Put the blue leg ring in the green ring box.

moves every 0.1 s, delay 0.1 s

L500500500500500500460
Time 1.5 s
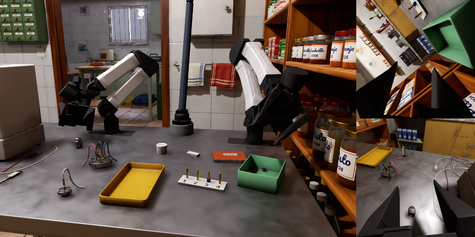C514 R411557482505534406404476486075 L562556424448525418572564474075

L498508500504500493460
L495521500510499483462
L486527499515502471500
L474529499517507460500
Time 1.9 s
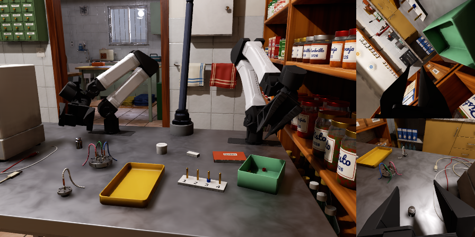C514 R411556482505534406404476486075 L558557423448531420577558473024

L464528499518512454500
L458528498517516450500
L460529496516517452500
L463531494514517455500
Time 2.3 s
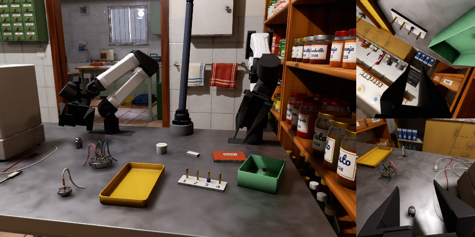C514 R411556482505534406404476486075 L543560420450555433587534463024

L470531494512515460500
L476530496510513467500
L485526498508510474500
L493520499506506482500
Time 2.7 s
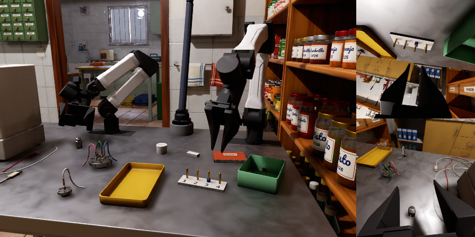C514 R411556482505534406404476486075 L528568417464577448586506449024

L499513500504503488500
L503508501
hold
hold
